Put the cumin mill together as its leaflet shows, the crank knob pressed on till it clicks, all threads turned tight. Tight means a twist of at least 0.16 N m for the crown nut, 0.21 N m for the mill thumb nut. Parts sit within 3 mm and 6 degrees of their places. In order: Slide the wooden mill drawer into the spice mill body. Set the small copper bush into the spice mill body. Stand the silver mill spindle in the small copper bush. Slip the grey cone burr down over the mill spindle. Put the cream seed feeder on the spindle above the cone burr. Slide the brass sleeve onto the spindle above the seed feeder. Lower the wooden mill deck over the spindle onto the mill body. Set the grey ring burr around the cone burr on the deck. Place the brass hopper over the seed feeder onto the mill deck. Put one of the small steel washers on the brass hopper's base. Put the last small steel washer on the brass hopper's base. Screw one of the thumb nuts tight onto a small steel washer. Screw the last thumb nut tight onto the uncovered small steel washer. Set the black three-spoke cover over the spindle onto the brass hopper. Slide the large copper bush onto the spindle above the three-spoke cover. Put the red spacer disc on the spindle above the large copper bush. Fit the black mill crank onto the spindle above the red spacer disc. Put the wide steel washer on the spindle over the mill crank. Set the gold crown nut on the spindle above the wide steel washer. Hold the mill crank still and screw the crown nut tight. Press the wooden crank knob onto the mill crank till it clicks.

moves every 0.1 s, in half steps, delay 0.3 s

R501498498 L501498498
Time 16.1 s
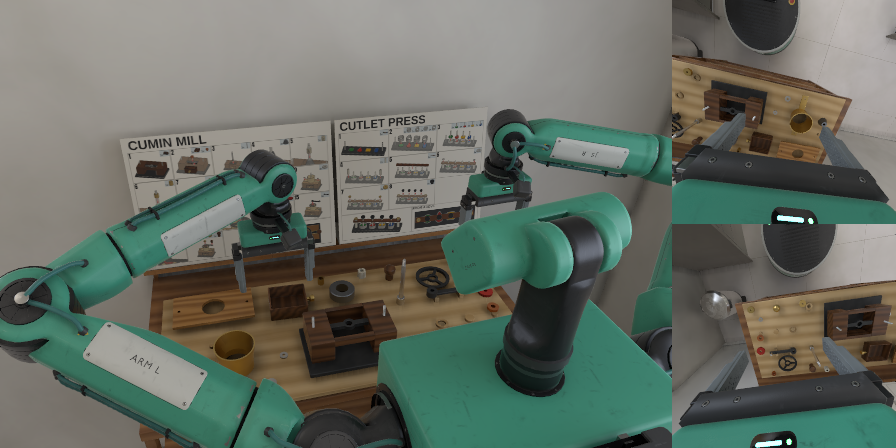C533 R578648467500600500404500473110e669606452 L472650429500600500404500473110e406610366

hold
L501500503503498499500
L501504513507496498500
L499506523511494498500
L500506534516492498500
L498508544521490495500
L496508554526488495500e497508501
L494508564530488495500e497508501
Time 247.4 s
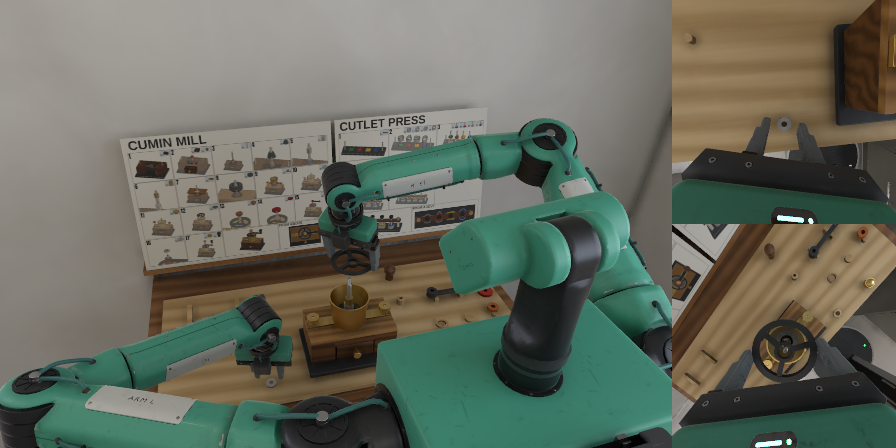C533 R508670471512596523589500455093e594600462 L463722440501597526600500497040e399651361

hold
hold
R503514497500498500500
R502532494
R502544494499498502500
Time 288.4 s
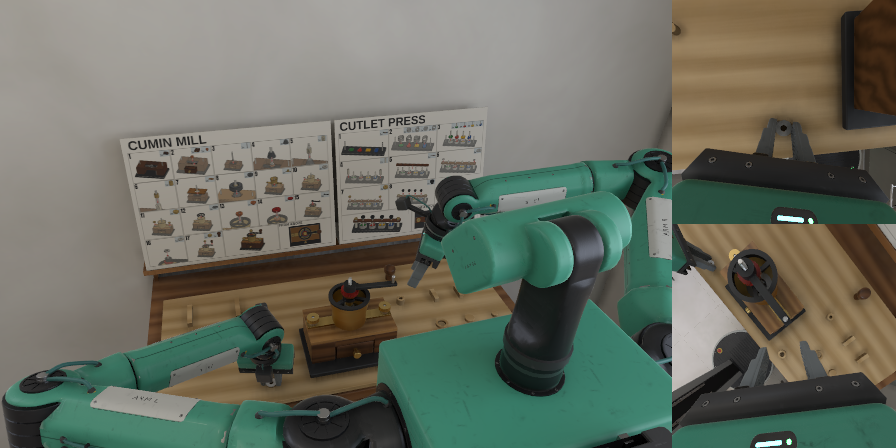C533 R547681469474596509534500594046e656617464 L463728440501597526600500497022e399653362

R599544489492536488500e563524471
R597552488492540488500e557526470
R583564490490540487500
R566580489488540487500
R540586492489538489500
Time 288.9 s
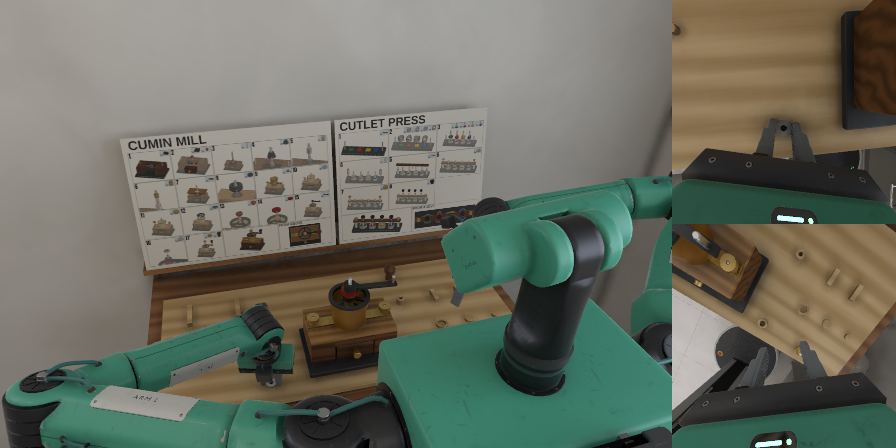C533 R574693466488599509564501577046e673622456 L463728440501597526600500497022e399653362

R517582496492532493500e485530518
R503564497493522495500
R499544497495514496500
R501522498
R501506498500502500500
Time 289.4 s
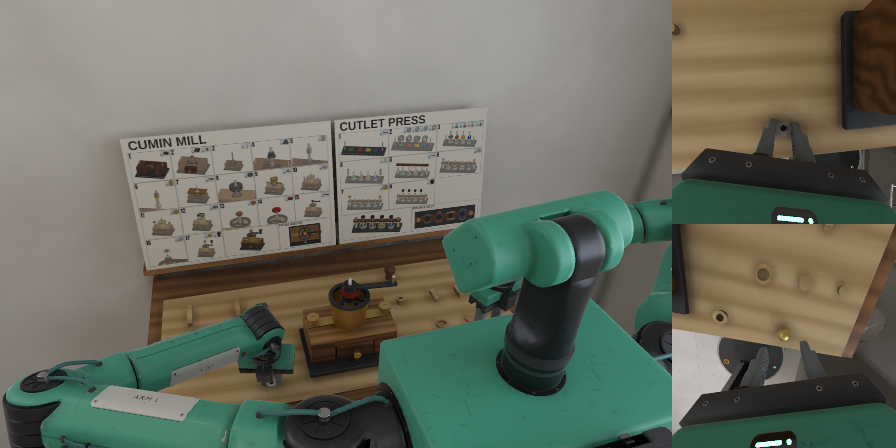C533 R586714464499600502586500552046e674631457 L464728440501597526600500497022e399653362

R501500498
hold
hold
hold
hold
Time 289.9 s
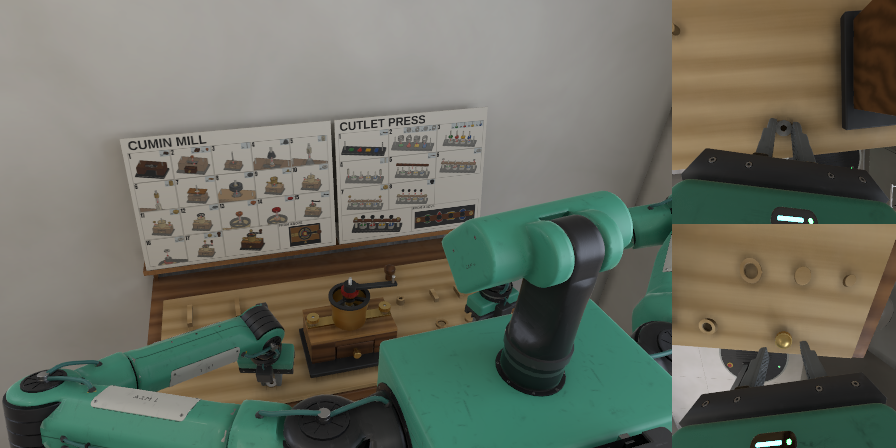C533 R586718464500600500588500548046e673632458 L464728440501597526600500497022e399653362

R498498499
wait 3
L500486500
L500464500
L500436500
L503416499
L515406506e502462516
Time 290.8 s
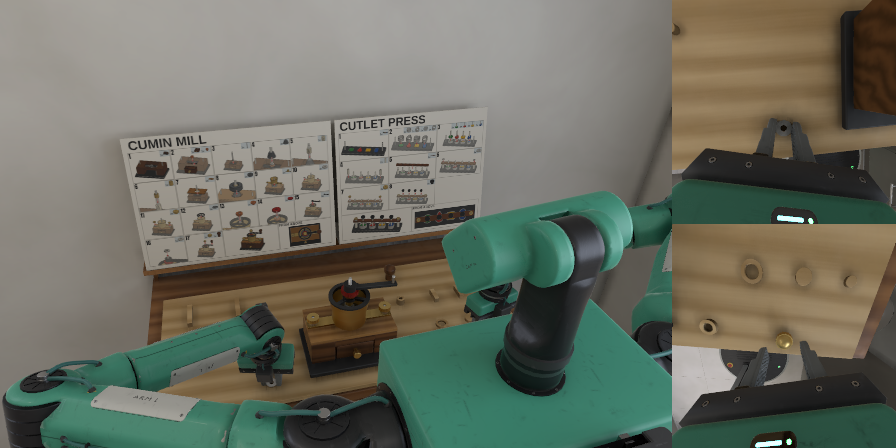C533 R586718464500600500588500548046e673632458 L463726440501597526600500497022e399652362

L528406515
L547412527
L563422537
L573434543
L577438545
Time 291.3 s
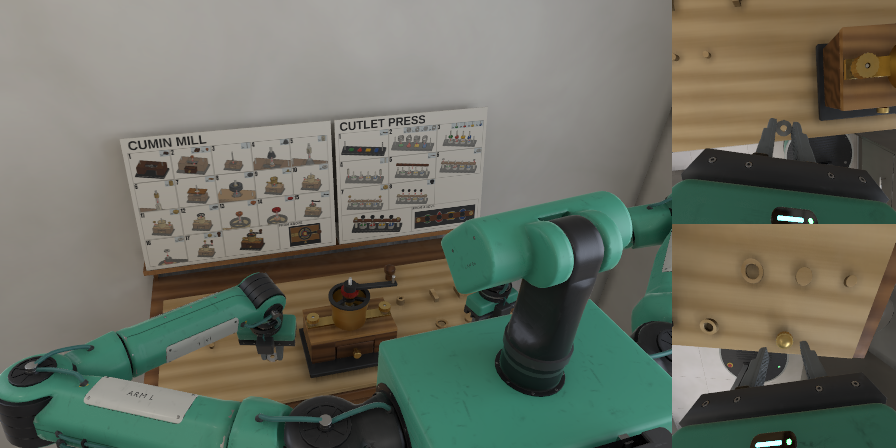C533 R586718464500600500588500548046e673632458 L466706441501596526600500497022e399645364

L578442543e544462592
L578442543
L578442543
L578442543
L570448540
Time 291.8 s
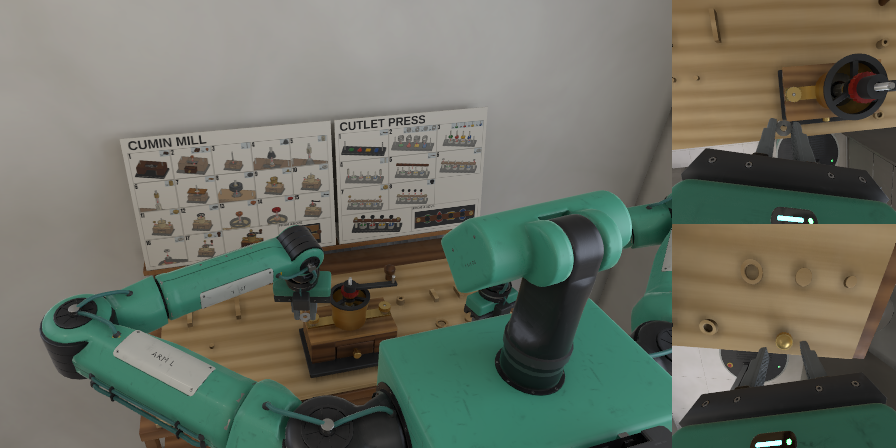C533 R586718464500600500588500548046e673632458 L485688453501597525600500497022e408637387

L560456534
L541474522
L522492511
L507500503
hold
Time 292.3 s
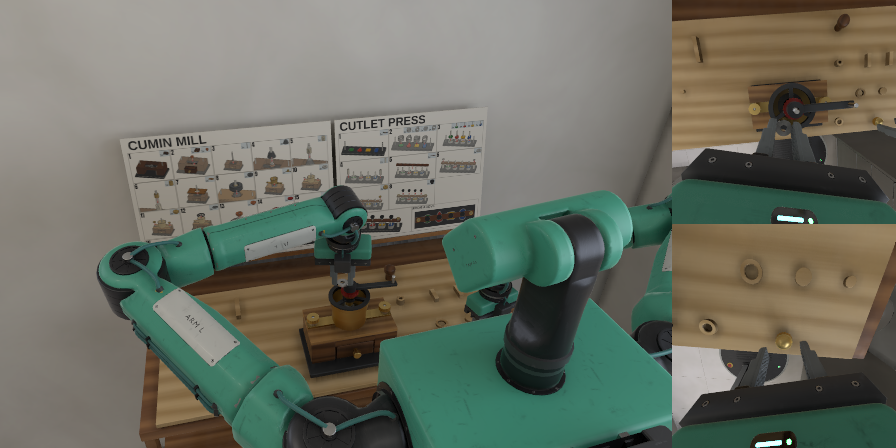C533 R586718464500600500588500548046e673632458 L504674464501597525600500497022e422628406

hold
hold
hold
L499500502
L498500506
L499502508
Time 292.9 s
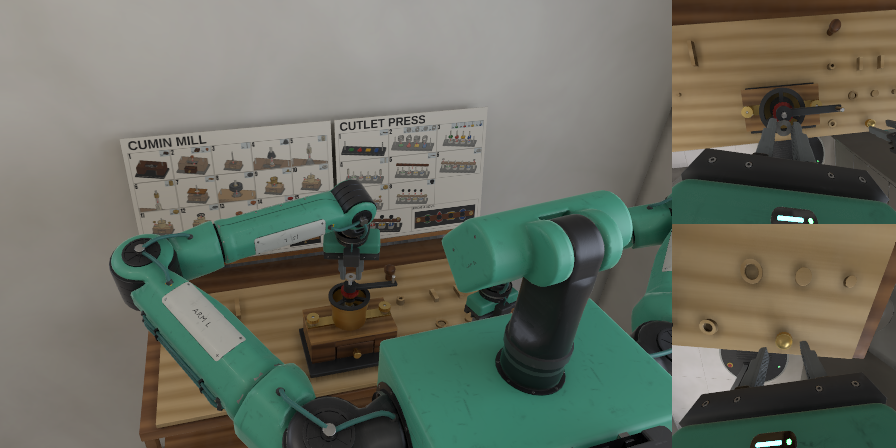C533 R586718464500600500588500548046e673632458 L507674466501597526600500496022e425628409

L499502508
L499502508
L499502508
L500504506
L499506502
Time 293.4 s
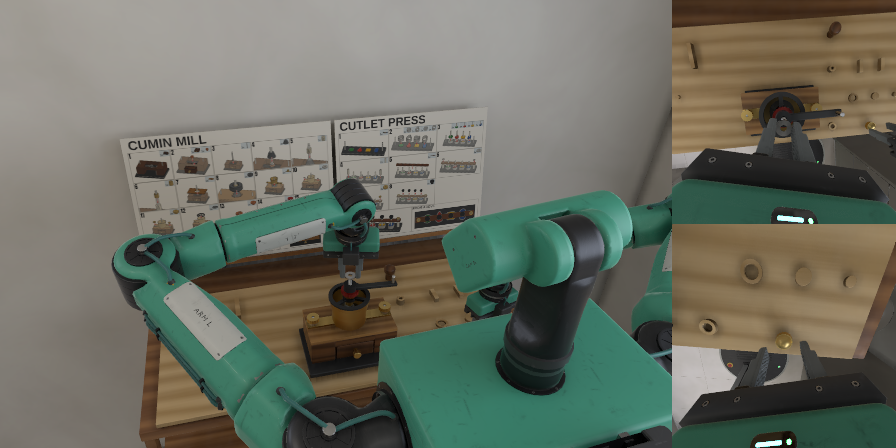C533 R586718464500600500588500548046e673632458 L507674468501597526600500497022e425628410

L501510498
L499510497
L499510497
L499510497
L501510498
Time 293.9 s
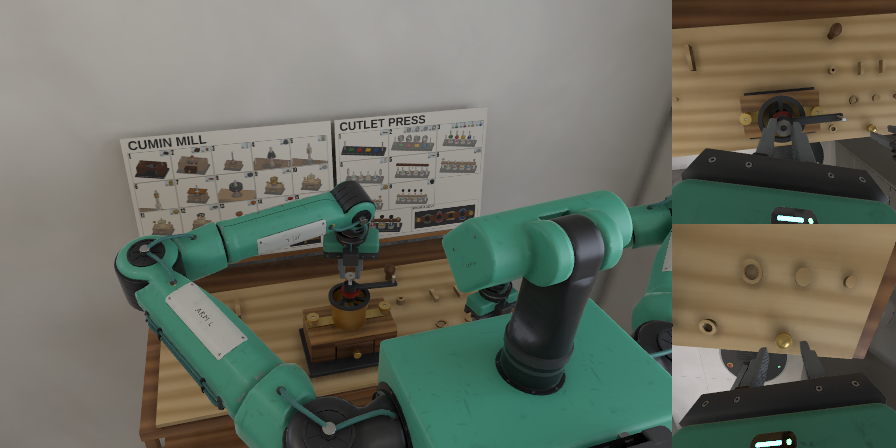C533 R586718464500600500588500548046e673632458 L507677469501597526600500496022e426630410

L501510498e505500504
L499510497
L499508497
L500508496
R499498497
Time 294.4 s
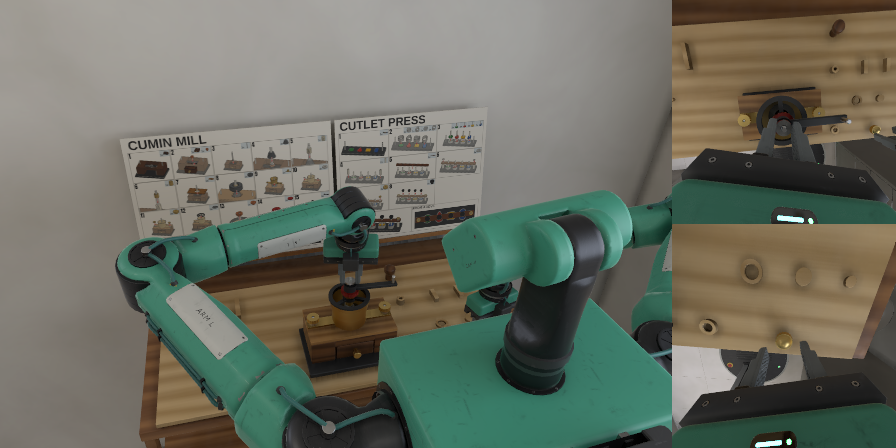C533 R586718464500600500588500548046e673632458 L507680470501597526600500497022e425630410

hold
L501504498
hold
L499498497
hold
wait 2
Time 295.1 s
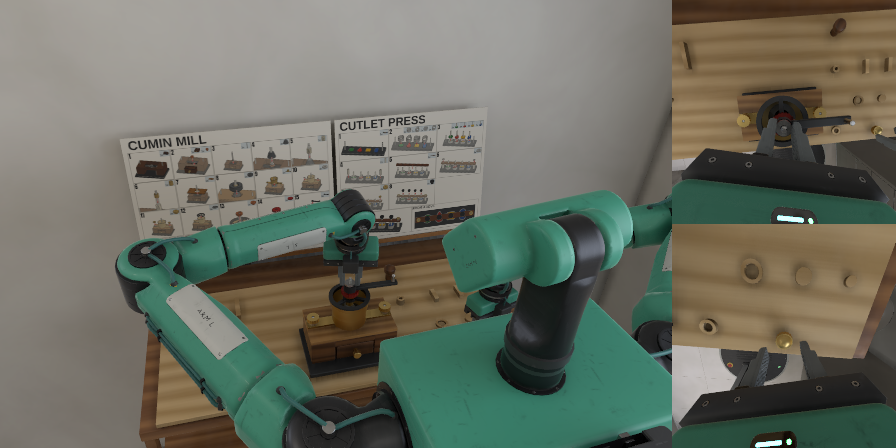C533 R586718464500600500588500548046e673632458 L507681469501597526600500497022e425631410

hold
L501500498500500500513
hold
hold
hold
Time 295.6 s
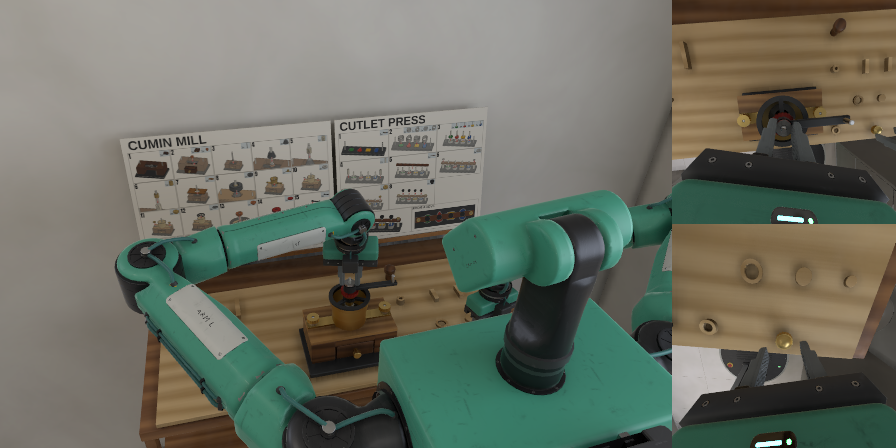C533 R586718464500600500588500548046e673632458 L507680469501597526600500496022e425631410

R501504496
R501518496
R501532496 L500490496
R500540496 L499474491
R499540497 L489462485502498501500
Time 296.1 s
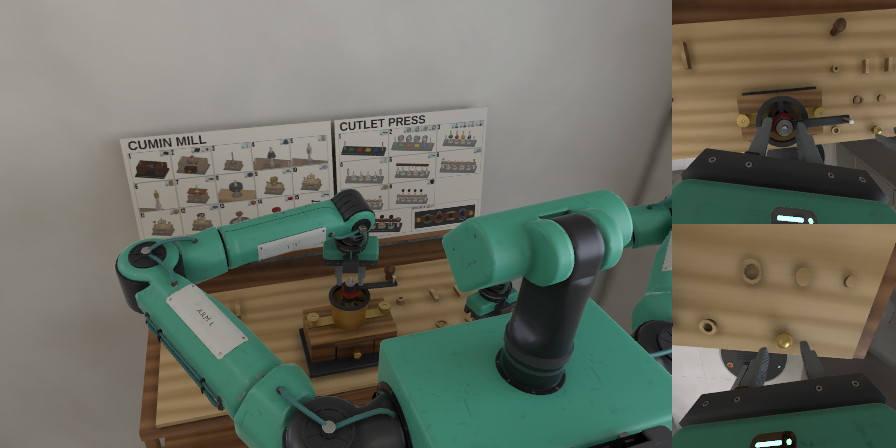C533 R586719464500600500588500548046e673632458 L507681469501597526600500497035e425631410

R499530497 L462466477502490501500
R501518498 L434482466500484500500
R499508497 L413506458500484500500
R499502497500500500460 L405524452500484500500
R499498497500500500460 L401532451499484502500e442520413
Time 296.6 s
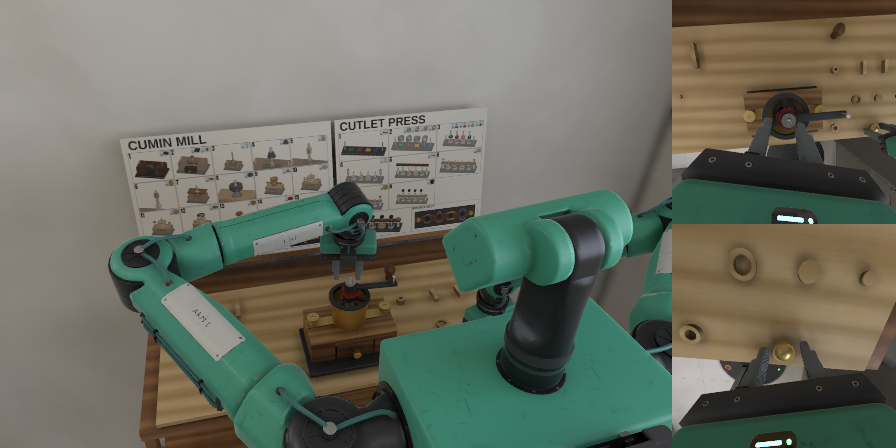C533 R586729463500600500588500548046e671638460 L502674466500596526600500501035e420628404

R501498498500500500468 L401534451499484502500
L405532452500484500500
L409536454500482500500
L417538459500484500500
L437540469499488502500
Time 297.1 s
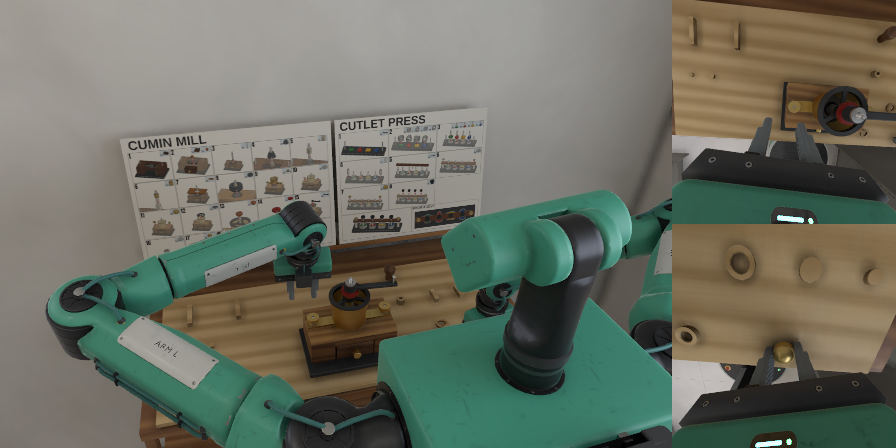C533 R586730463500600500588500548029e671638460 L476682454496596526599500516035e405635380

L468538483499492502500
L491530495500494500500
L503514499
hold
hold
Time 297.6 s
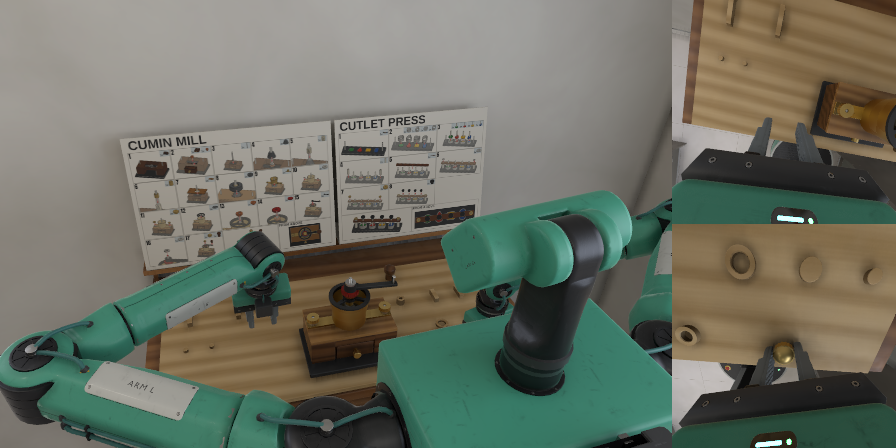C533 R586730463500600500588500548029e671638460 L460691447493596525596500526035e400640367

hold
R501478498 L501498498
R499454497e504474495
R494428498e500462494
R484412498e500458496
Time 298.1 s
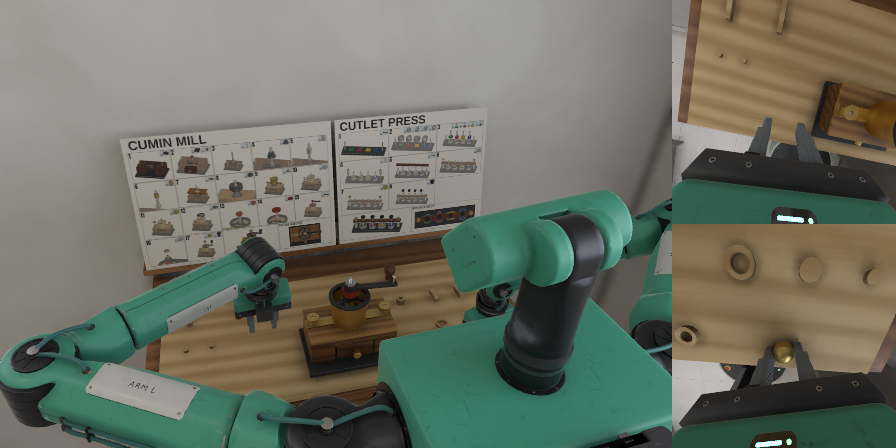C533 R586728463500600500588500548029e672637460 L460693447493596525596500528035e400641367

R460412499e472458511 Le501492503
R436422499500500500500e440460526
R416434500e424460535
R410442499e412464534
R408444499e411464530
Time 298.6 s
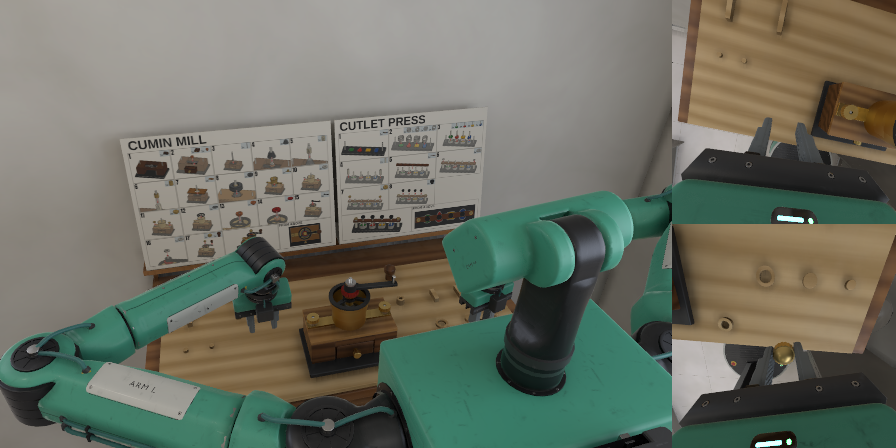C533 R580710463500600500588500548029e670629459 L460693447493596525596500528035e400640367

R408444499
R408444499
R408446499
R410448499
R410448499
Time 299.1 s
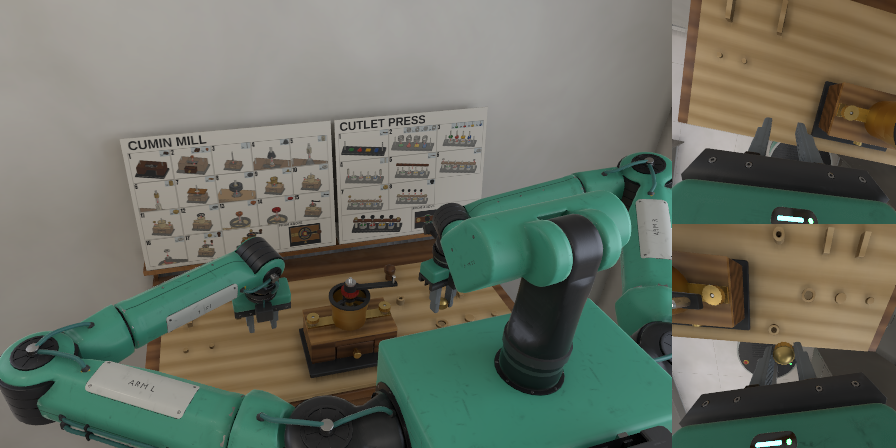C533 R553693464500600500588500548029e644617468 L460693447493596525596500528035e400640367

R410446499
R410446499e411474498
R410448499e410476493
R410450499e412480489
R419464499
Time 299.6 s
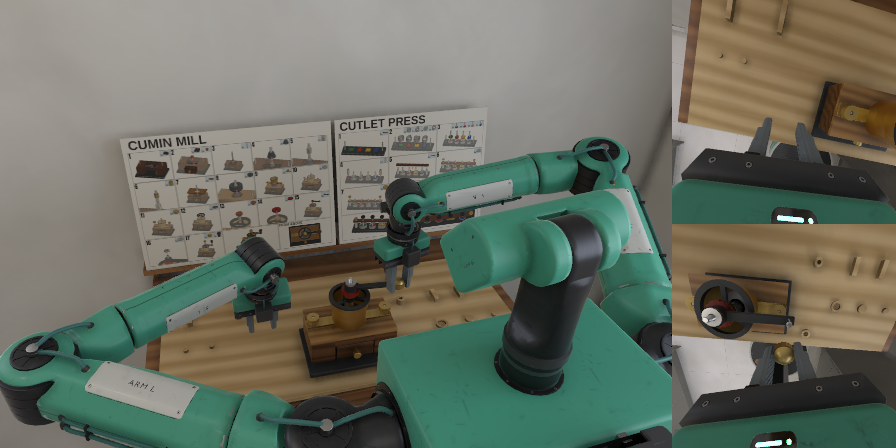C533 R531681465500600500588500548029e625612470 L460693447493596525596500528035e400640367

R432480499
R461504500
R489518500
R504516500
hold
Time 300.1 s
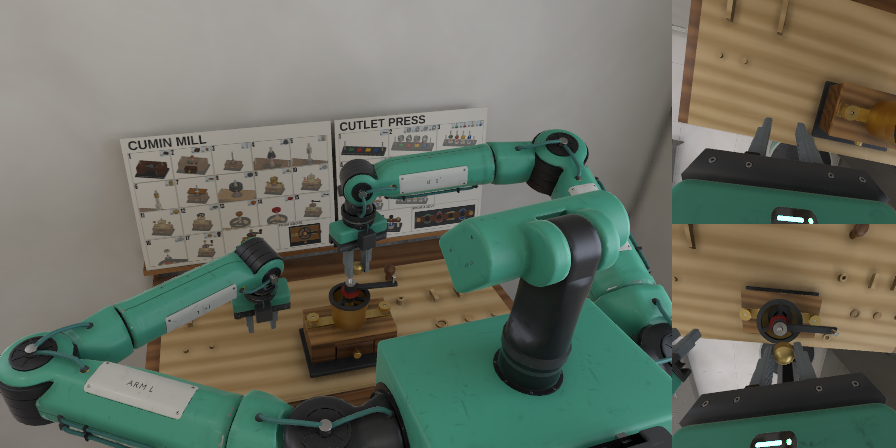C533 R509672465500600500588500548029e603608468 L460693447493596525596500528035e400640367

hold
hold
hold
hold
R505498498
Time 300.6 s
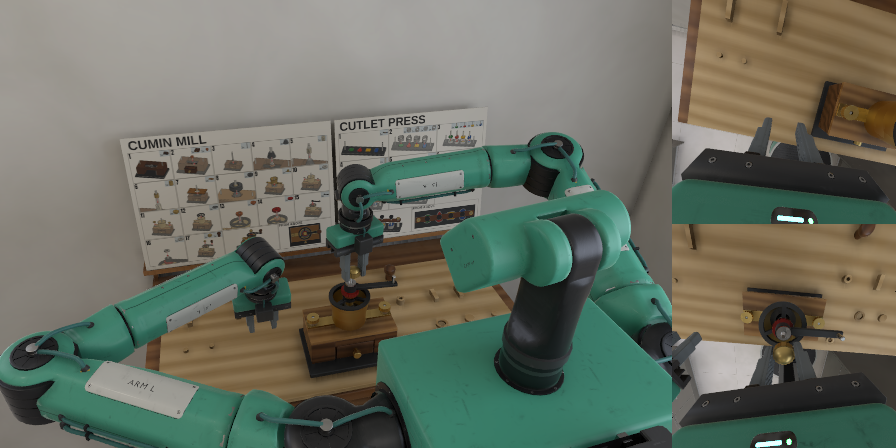C533 R509675465500600500588500548029e602609468 L460693447493596525596500528035e400640367

R505498498
R505498498
hold
hold
R503498499
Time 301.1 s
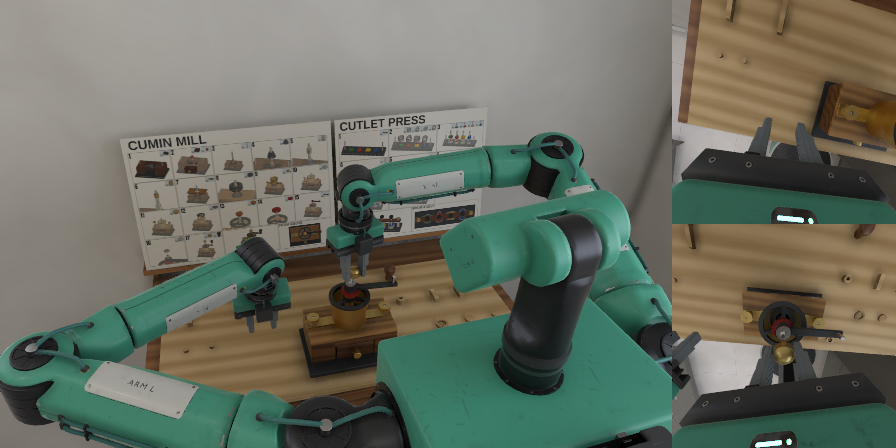C533 R509675465500600500588500548029e602609468 L460693447493596525596500528035e400640367

R502498501
R500500504
R499502508
R496502509
R497502507
R497502507
R499502508
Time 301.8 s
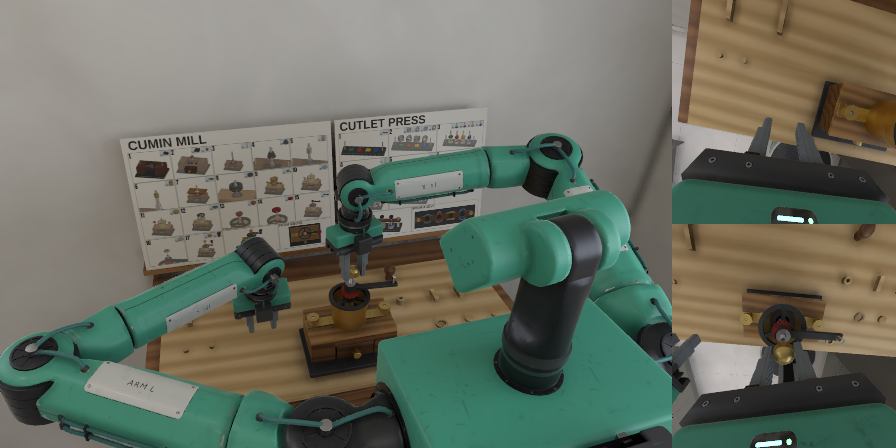C533 R508676467500600500588500548029e601610468 L460693447493596525596500528035e400640367

R500502506
R501506503
R503508499
R503510497
R503510499
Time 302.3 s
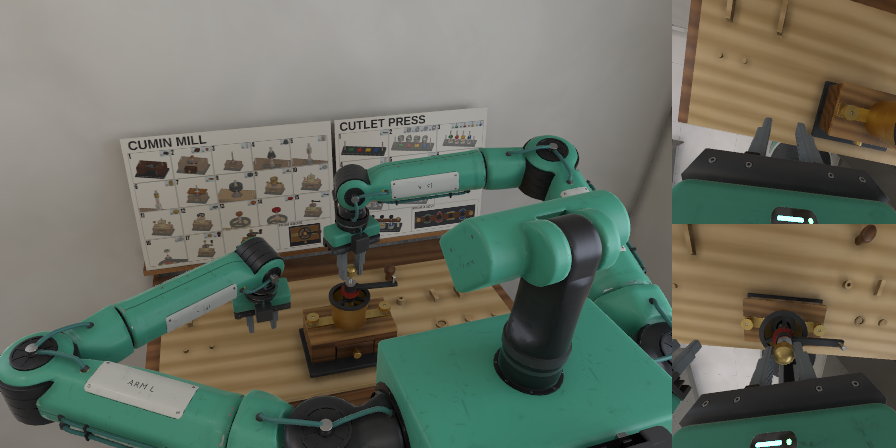C533 R507677469500600500588500548029e600611469 L460693447493596525596500528035e400640367

R503510499
R503508499
R503506497
hold
hold
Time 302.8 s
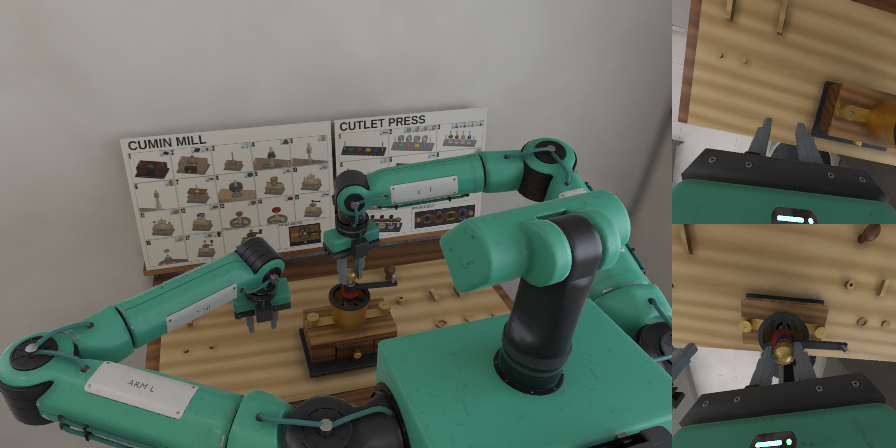C533 R508680469500600500588500548029e600612469 L460693447493596525596500528035e400640367

hold
R503498499
hold
hold
hold
R503498499500500500513
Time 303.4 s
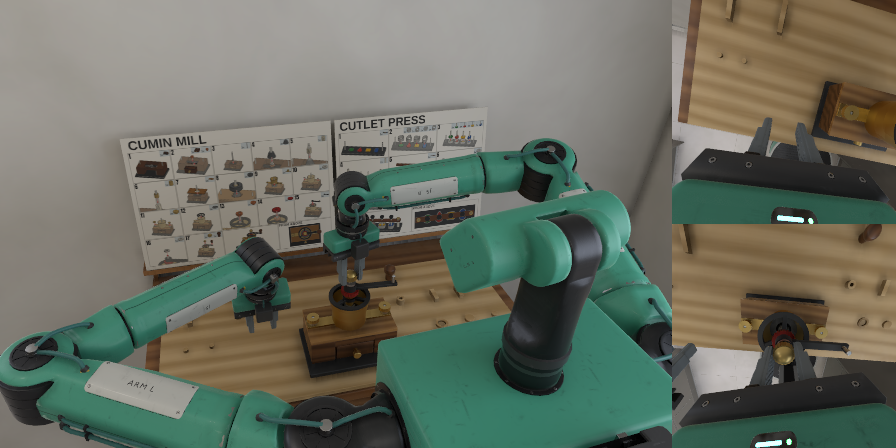C533 R508680469500600500588500548029e600613469 L460693447493596525596500528035e400640367

hold
hold
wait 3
R503494497 L503492499
R503480497 L508474501496492500500
R504464500504496501500 L521454506494482500500
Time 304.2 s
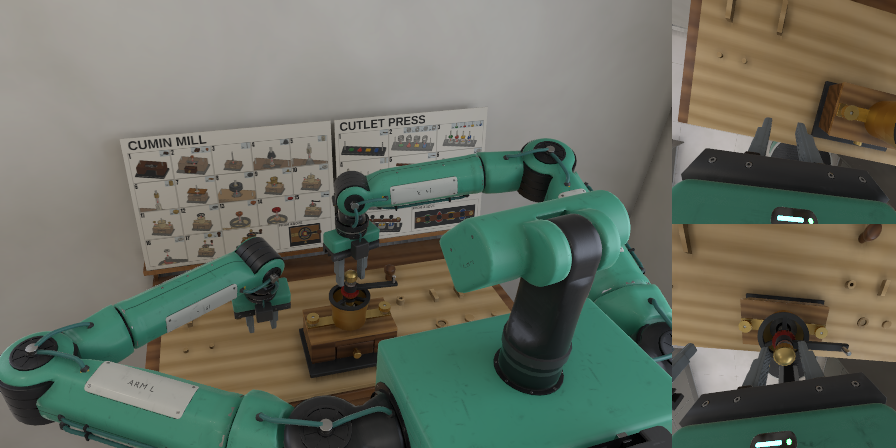C533 R507680469500600500588500548042e600613469 L460693447493596525596500528035e400640367

R510454506513478510500 L550446520493472497500
R522456511523460518500 L575446533491466496511
R538472517528446526500 L587450540489464496500e552462610
R551488522531440531490 L591452542490462494500e558462604
R559498521529438535500 L592454540490462494500e560466594
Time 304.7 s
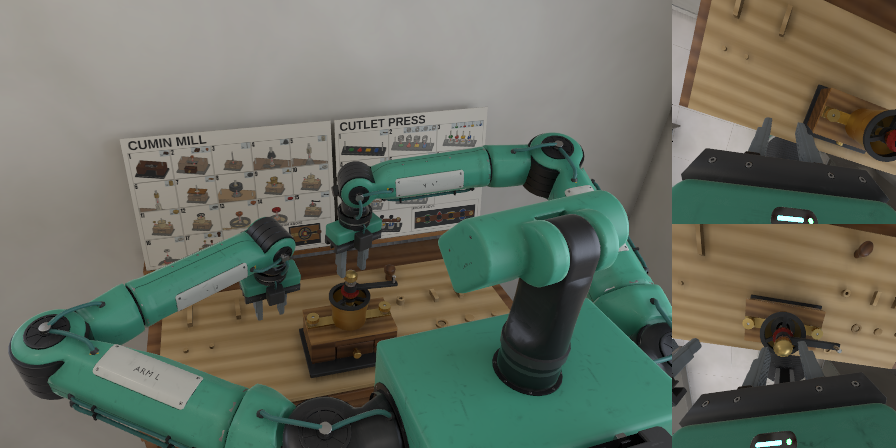C533 R509672470493599509580500560042e606608468 L469683451491598518589500545045e405634380

R558502516523438539500 L590454539490464492500e568470591
R559504514518438541500 L590454539492464493500
R558506512513438544500 L590460539492462493500
R551512507509438544500 L584470537493464491500
R543520504504440545500 L570484529495466490500
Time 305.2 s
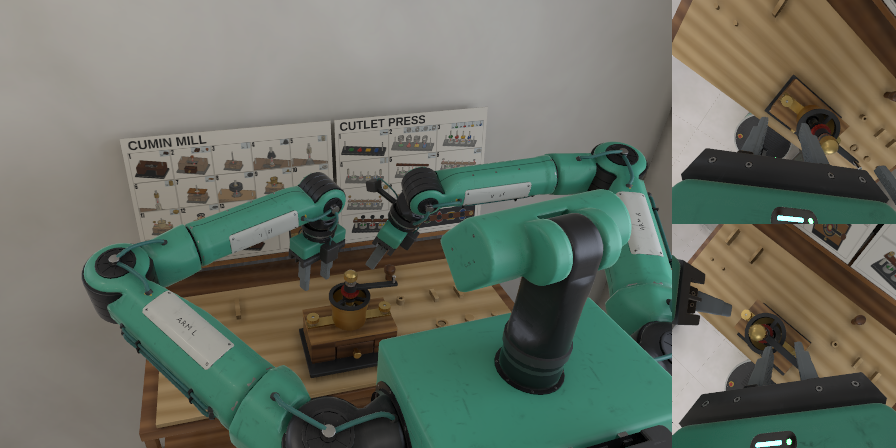C533 R523672475454587517535501594032e641619470 L492671462494600506569500572046e422625405

R524530499501446541500 L537506515497478492500
R508536495497454535500 L509522504500488496500
R497534492497466525500 L494518498
R496524494499480514500e501542498
R498512493500490506500e493516502 L500498496500500500500
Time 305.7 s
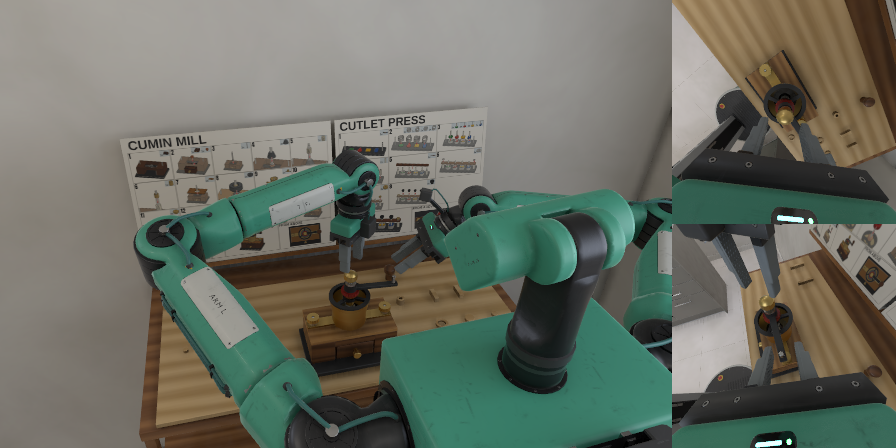C533 R533677476424565491488500599032e664642464 L507668468499600500550500587046e432623415

Re497508501
hold
hold
hold
hold
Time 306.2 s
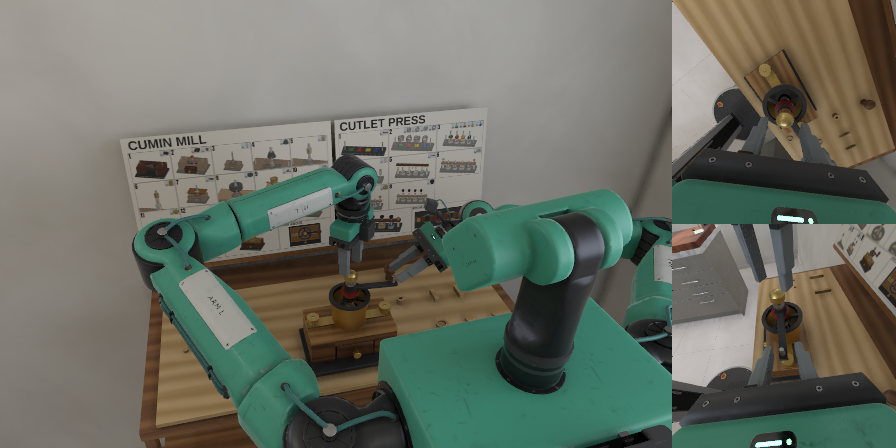C533 R533682475421557479475500597032e666653463 L507670468500600500548500588046e432625415

R497498497
R495498496 L498498495
hold
hold
hold
R487508495500498500500 L504512500
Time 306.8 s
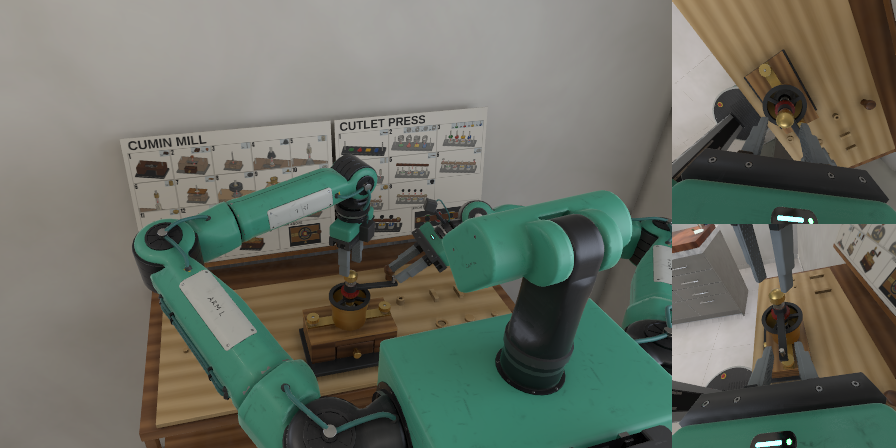C533 R532682475421557479475500597032e666652463 L507670468500600500548500587046e432624415

R474518494500494500500 L506526500498500499492
R470522495 L504534500
R474516494501496498500 L502534501
R485508494 L501528496
R495502496500498500500 L501522496
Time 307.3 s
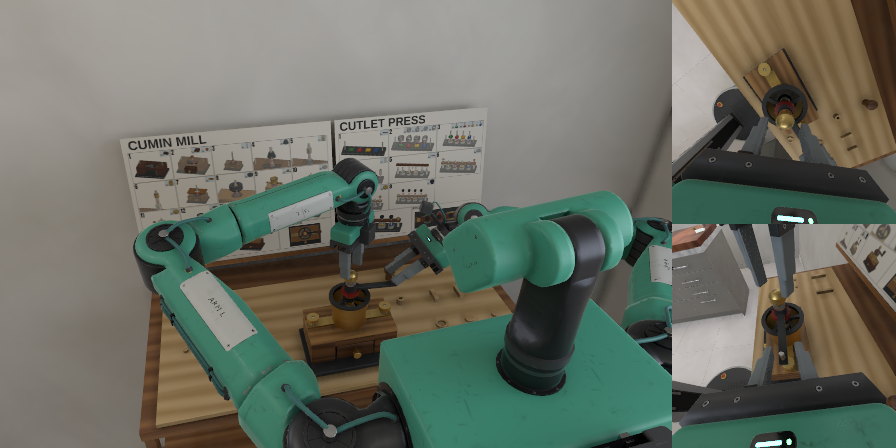C533 R529684475421557477472500596032e661654465 L507674469500600499548501587038e432627416

hold
L501502498
hold
R501498498500500500468
hold
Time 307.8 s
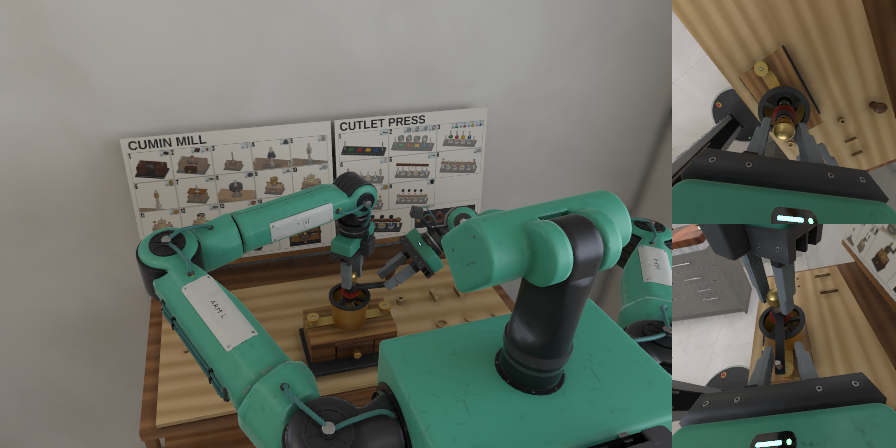C533 R526686474422558476470500596032e659655466 L508680469500600499548501587038e432629416

hold
hold
hold
hold
hold
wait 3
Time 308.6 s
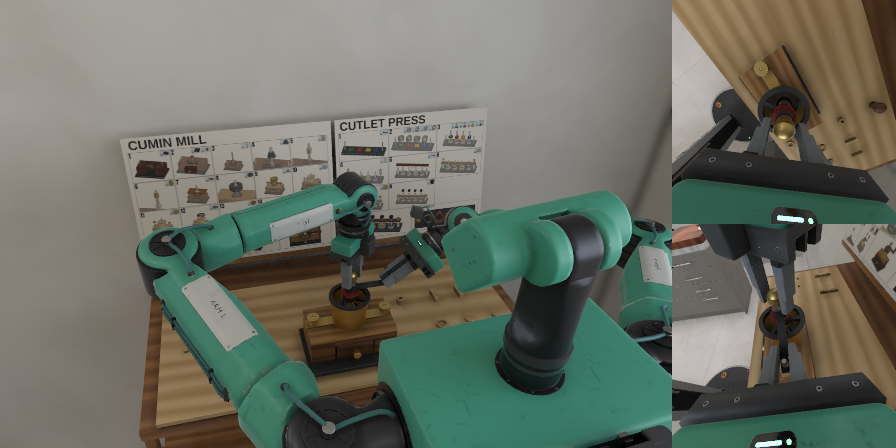C533 R526686475422558475470501596013e659655466 L508680469500600499548500587038e432629416

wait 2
R501498496 L499498497502460501500e499490497
L499498497502418501500
L501498498502402501500
L501500496499406502500
L501498498500440500500
L499498497500478500500
hold
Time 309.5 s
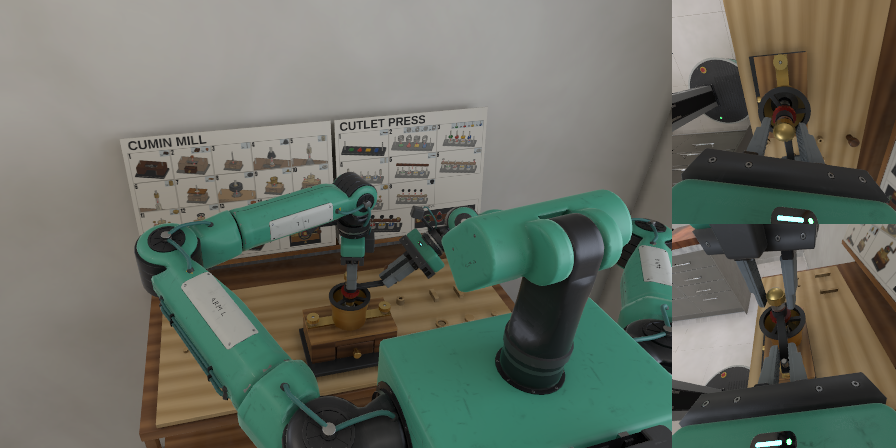C533 R526686474422558476470500596013e660655466 L508680469500600500495500600038e432627416

hold
L501498498500500500488
hold
hold
hold
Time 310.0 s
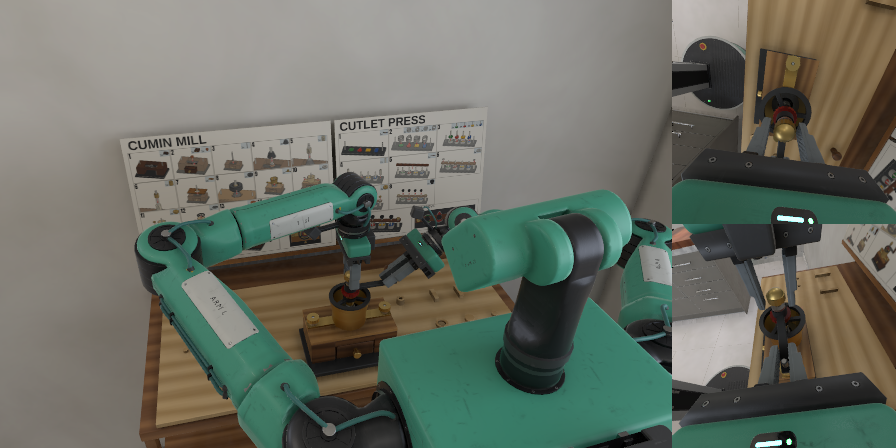C533 R526686474422558475470501595013e660655466 L507680469500600500477500597029e432626415

L501498498500508500497
L501498498501546498500
L501498498501586498500
L500498496501606498506
R499498497 L500498496501608498500
L501498498501610498500e499510502
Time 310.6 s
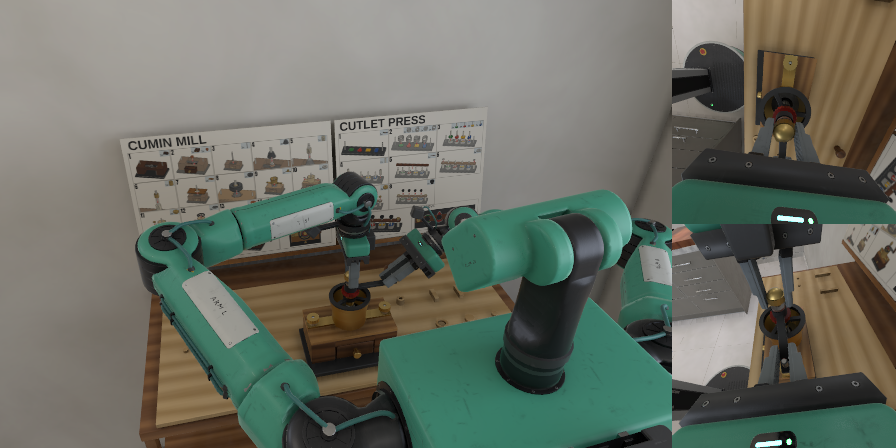C533 R526686474422558476470501596013e660655466 L508680469500600500499500600029e432628416

L501498498500610500500
L501498498500610500500
L501498498499610497500
L501498498499610497500
L503498499501610498500
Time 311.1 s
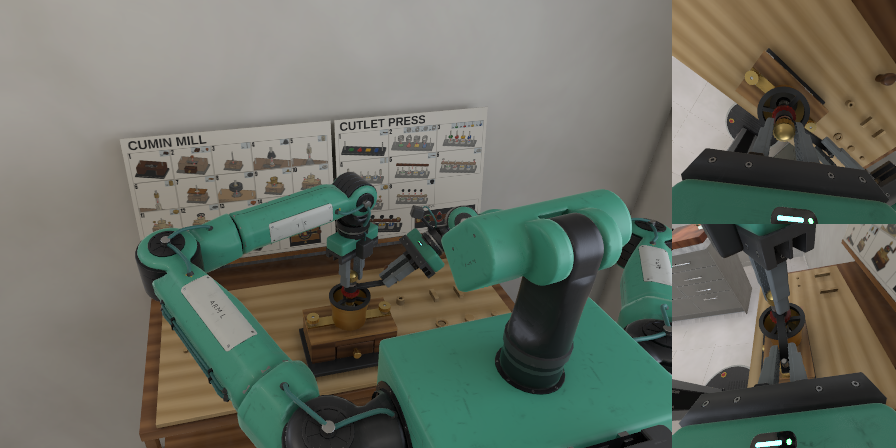C533 R526686475422558476471501596013e660655466 L507680469500600500584500554029e432631416

L503498499501608496500
L503498497500610496500
L503498497499610497500e501510503
L503498497499610497500
L503498497499610497500
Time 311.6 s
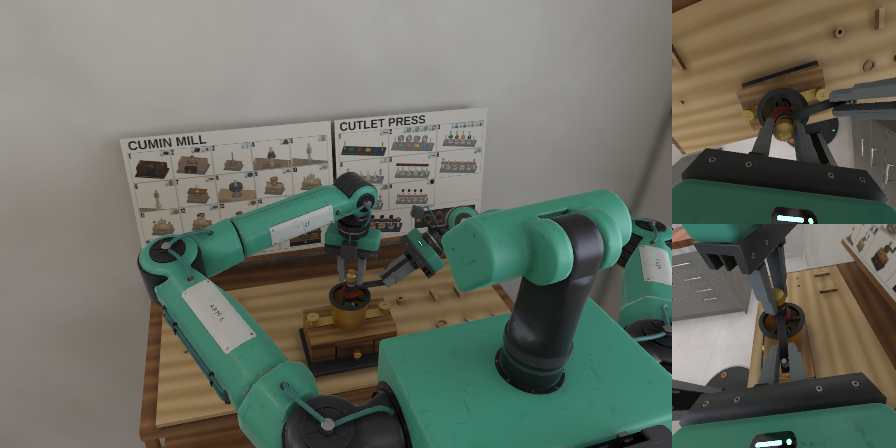C533 R526686475422558476471501596013e660655466 L507680469500600500591500458029e432635417

L503498497499610497500
L503498497499610497500
L503498497499610497500e503508503
L503498497499610497500
L503498497499610497500
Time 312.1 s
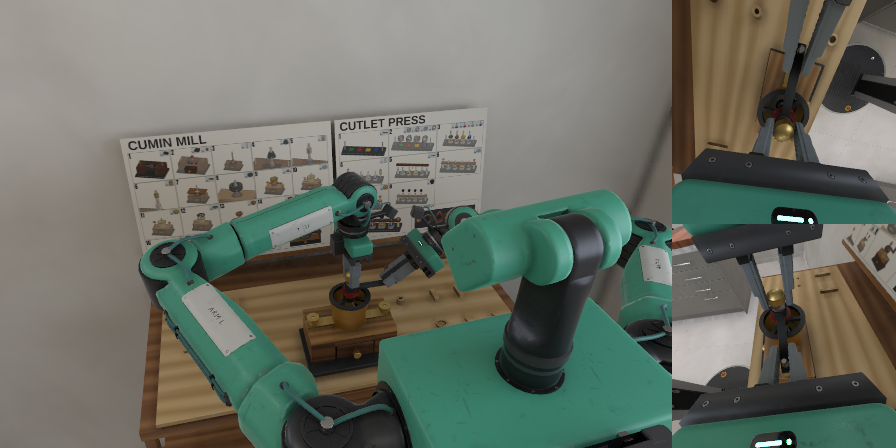C533 R526686475422558475470501595013e660655466 L507680469500600500513500401029e432637417

L503498497499610497500
L503498497499610497500
L503498497500610496500
L503498497500612496500e498506499
L501498496501612496500
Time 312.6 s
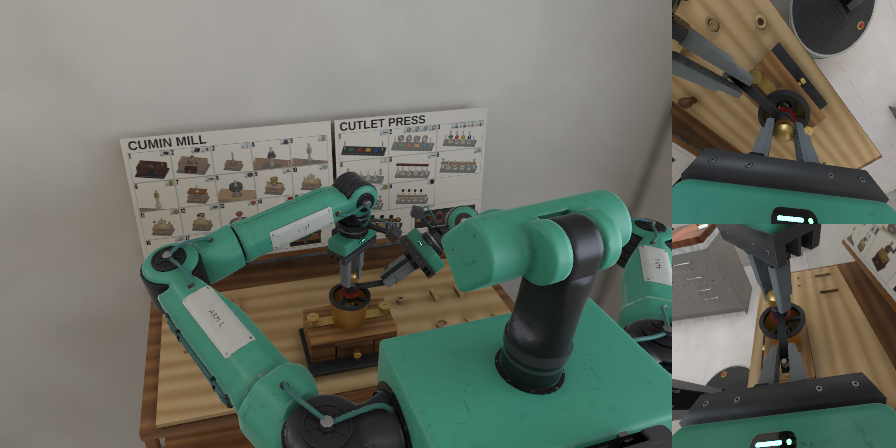C533 R526686474422558475470500595013e660655466 L507680469499600499423499436029e432639418

L501498496501610498500
L503498497499610497500
L503498497499602497500
L503498497501566498500
L501498496501524498500
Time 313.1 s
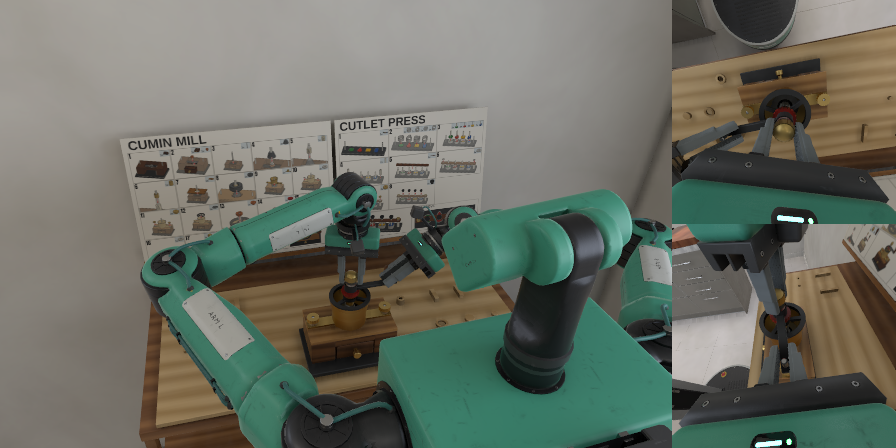C533 R526686474422558475470500595013e659655466 L507680469500600500402500522029e432640418

hold
hold
L501498496500500500510
L501498496500500500509
hold
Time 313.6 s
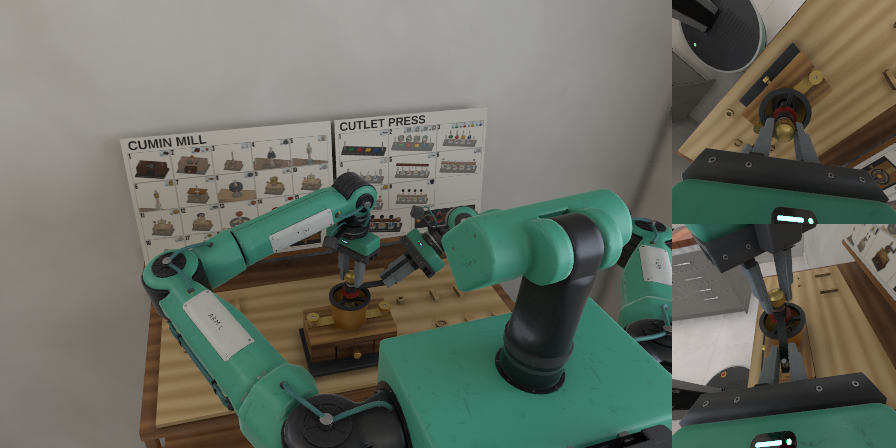C533 R526686474422558475470500595013e660655466 L507680469500600500424500566029e432642418

hold
L501498498500492500500
L501500498500454500500
L499500497500414500500
L499500497500394500500e502492501
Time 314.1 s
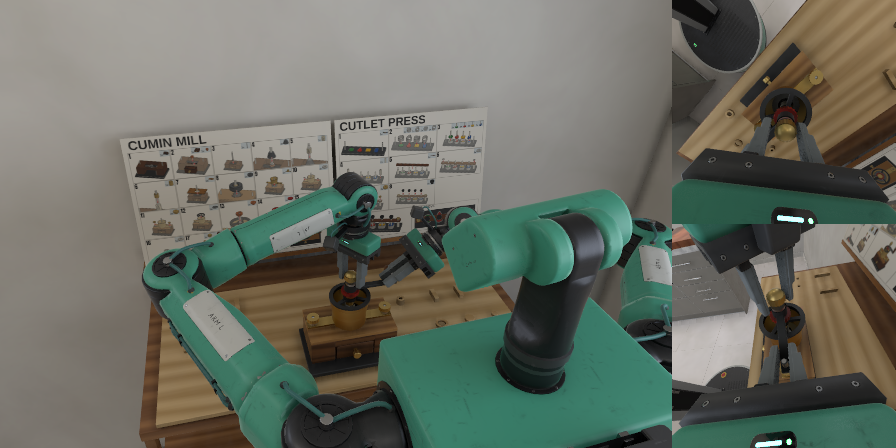C533 R526686474422558476471500596013e659655466 L508680469500600500424500565038e432641418

L499498497501392503500
L499498497501390503500
L501498498502390501500
L501498498500390500500
L499498497500392500500
